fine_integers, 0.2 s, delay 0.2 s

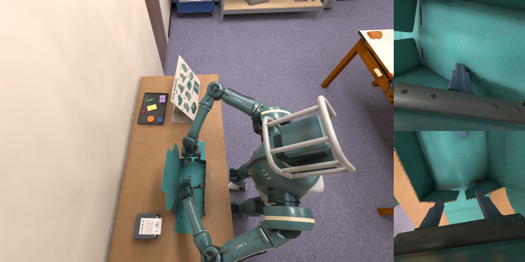R 439 -108 90, -3 7 -100, 100 1 -3, 67. L 468 22 16, 7 -48 -87, 1 87 -48, 0. Base. Camera 359 248 1135, 6 -46 -88, -100 -7 -3
43936,-10775,8984,-21542,-21814,-413,6730,46846,2186,1567,-98,29685,-7673,0,0,0,0

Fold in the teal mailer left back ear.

44284,-10183,7265,-21771,-21758,-757,6030,46343,2352,305,-116,29938,-7469,0,-9,6,2
